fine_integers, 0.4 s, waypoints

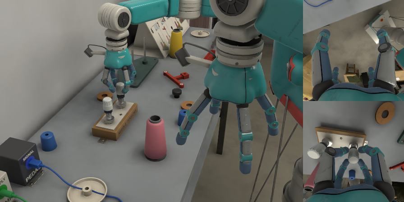R 595 -193 106, -1 0 -100, -90 -44 1, 34, tips 0 -24 123, 24 0 123, 0 24 123, -24 0 123. L 445 304 284, 0 0 -100, 0 -100 0, 126, tips 0 73 123, 73 0 123, 0 -73 123, -73 0 123. Base. Camera 612 698 599, -11 -84 -52, -99 13 -1
59512,-19250,10618,26588,-16659,-77,3411,0,-2351,12266,2390,0,12341,0,2400,12306,-2366,0,12302,44458,30403,28371,-31414,7,43,12610,0,7273,12312,7280,0,12308,0,-7277,12310,-7280,0,12308,0,0,0

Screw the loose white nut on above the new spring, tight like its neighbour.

59503,-19198,10688,26993,-15994,-85,3427,0,-2298,12263,2378,0,12345,0,2386,12301,-2300,0,12296,44468,30418,28343,-31413,8,32,12610,0,7273,12312,7279,0,12308,0,-7277,12310,-7280,0,12308,-7,0,0
